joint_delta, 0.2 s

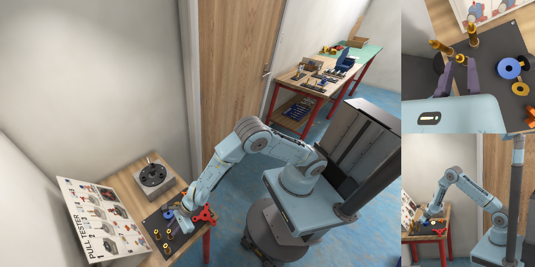R joints -5 48 -1 105 140 25 15, 701 88 83, 69 25 -68, 34 -94 0, 26. Torso joints 474. Base. Camera 625 420 870, -14 -74 -66, -98 20 -2

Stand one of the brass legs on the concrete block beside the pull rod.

R491522497473506491505493 B500500500
